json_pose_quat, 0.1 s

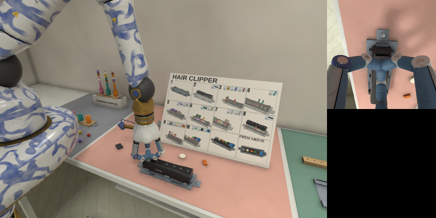R 262 -282 45, 1 -1 -100, 90 -43 2, 0, tips 0 -6 129, 5 4 129, -6 3 130. Base. Camera -145 -545 467, 81 40 -44, 43 -90 -2
{"arm": {"position": [0.262, -0.282, 0.045], "rotation": [0.009, 0.846, 0.534, 0.002], "gripper": 0.000, "thumb": [0.000, -0.006, 0.129], "index": [0.005, 0.004, 0.129], "middle": [-0.006, 0.003, 0.130]}, "base": [0.000, 0.000, 0.000]}

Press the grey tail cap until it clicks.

{"arm": {"position": [0.263, -0.282, 0.041], "rotation": [0.004, 0.846, 0.534, 0.001], "gripper": 0.025, "thumb": [0.000, -0.022, 0.133], "index": [0.019, 0.011, 0.132], "middle": [-0.022, 0.013, 0.133]}}
